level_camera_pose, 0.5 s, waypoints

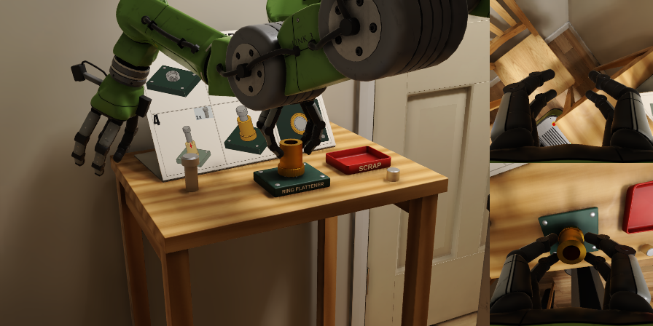R 77 370 1103, 0 100 0, 97 0 26, 39, tips 18 -27 147, 18 27 146, -18 28 146, -18 -28 147. L -255 331 963, -41 91 11, 26 0 97, 50, tips 18 33 147, 18 -33 147, -18 -33 147, -18 33 147. Base. Camera 448, -1 34 94, 100 3 0
R519593526500600500597500526039t500500500i500500500m500500500r500500500 L436583491459591511526500597050t500500500i500500500m500500500r500500500 B500500500

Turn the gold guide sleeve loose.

R519593526500600500585500553024t500509500i500493500m500491500r500509500
